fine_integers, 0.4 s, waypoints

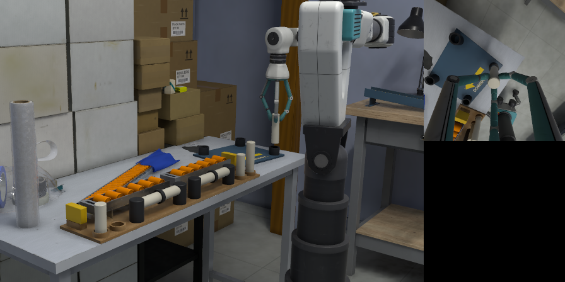R 302 -673 893, -2 -1 -100, -97 26 1, 22, tips 0 -19 199, 15 8 199, -15 8 199. Base. Camera -218 1335 1307, 35 -91 -24, -93 -36 2
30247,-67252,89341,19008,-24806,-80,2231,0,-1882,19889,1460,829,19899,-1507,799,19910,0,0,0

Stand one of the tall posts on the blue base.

30293,-67317,88979,19135,-24977,-289,765,0,-630,19464,-203,-127,19200,231,-246,19209,1,-11,1
